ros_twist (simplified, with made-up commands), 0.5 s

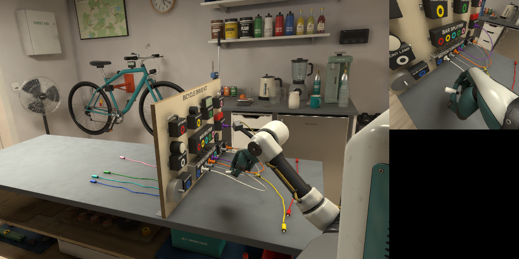R 514 -278 134, 32 41 -86, 69 -72 -8, 1, tips 18 35 106, 19 56 108, 7 45 63, -10 43 56, -22 42 51. Base. Camera -17 399 560, 69 -67 -29, -71 -71 -5

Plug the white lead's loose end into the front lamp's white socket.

twist: {linear: {x: 0.050, y: 0.076, z: 0.088}, angular: {x: 0.07, y: 0.10, z: -0.65}}
gripper: {position: 0.000}
thumb: {thumb_x: 0.001, thumb_y: 0.002, thumb_z: 0.000}
index: {index_x: 0.000, index_y: -0.002, index_z: 0.000}
middle: {middle_x: 0.000, middle_y: 0.000, middle_z: 0.000}
ring: {ring_x: 0.000, ring_y: 0.000, ring_z: 0.000}
little: {little_x: 0.000, little_y: 0.000, little_z: 0.000}
cmd_vel: {linear: {x: 0.000, y: 0.000}, angular: {z: 0.000}}
